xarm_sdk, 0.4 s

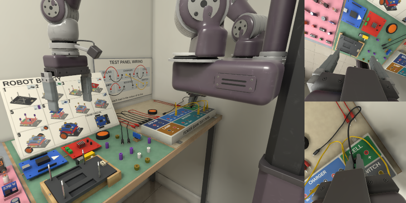R 371 -316 66, 34 -13 -93, -37 -93 0, 11. L 310 400 233, 1 0 -100, 30 -95 0, 94. Base. Camera -157 550 358, 68 -68 -27, -70 -71 1
right.set_servo_cartesian([371.5, -315.5, 65.7, -179.8, -21.5, -22.1])
right.set_gripper_position(96)
left.set_servo_cartesian([309.7, 400.3, 233.2, -180.0, -0.3, 17.5])
left.set_gripper_position(850)
base.move(0.0, 0.0, 0.0)

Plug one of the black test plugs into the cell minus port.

right.set_servo_cartesian([371.6, -314.8, 66.9, -179.8, -21.6, -22.1])
right.set_gripper_position(123)
left.set_servo_cartesian([309.1, 400.4, 233.3, -180.0, -0.3, 17.5])
